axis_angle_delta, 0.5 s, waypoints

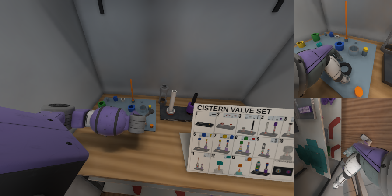R 140 -107 677, 11 99 -13, 17 -14 -97, 96, tips 15 -12 123, 21 106 124, 4 106 125, -13 107 122. L 474 315 844, 49 -9 -87, -21 -98 -2, 39, tips 15 -10 124, 15 -85 125, 6 -43 75, -10 -41 66. Base. Head 35 37. Camera 154 50 1337, 65 45 -61, 57 -82 0

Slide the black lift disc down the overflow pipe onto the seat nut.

right position: 0.0 0.0 0.0; thumb: 0.0 0.0 0.0; index: 0.0 0.0 0.0; middle: 0.0 0.0 0.0; ring: 0.0 0.0 0.0
left position: 0.0 0.0 -0.1; rotation: -0.63 -0.72 -0.29 0.1; gripper: 3.2; thumb: 0.0 -0.4 0.0; index: 0.0 0.6 0.0; middle: 0.0 0.0 0.0; ring: 0.0 0.0 0.0
base: 0.0 0.0 0.0
